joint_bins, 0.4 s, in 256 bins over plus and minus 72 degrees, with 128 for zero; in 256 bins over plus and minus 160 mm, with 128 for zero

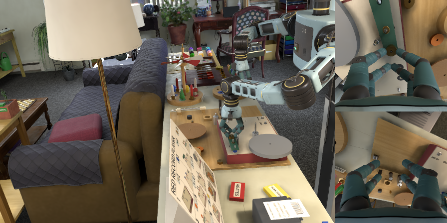R joints 62 64 -74 135 -105 92 138, 341 -199 182, 0 0 -100, -35 94 0, 45, tips 18 -30 131, 19 31 131, -19 30 131, -19 -31 131. L joints 62 42 -82 101 -112 83 46, 447 156 96, 0 0 -100, 97 -23 0, 18, tips 18 17 130, 19 -17 131, -19 -7 127, -19 7 127. Torso joints 755. Base. Camera 638 1358 772, 6 -91 -42, -100 -2 -10

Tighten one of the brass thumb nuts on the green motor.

128 128 128 128 128 128 128 102 128 128 128 128 128 128 128 128 128 128 128 128 124 126 134 124 126 131 177 62 128 135 129 128 120 130 128 124 129 128 132 129 128 128 128 128
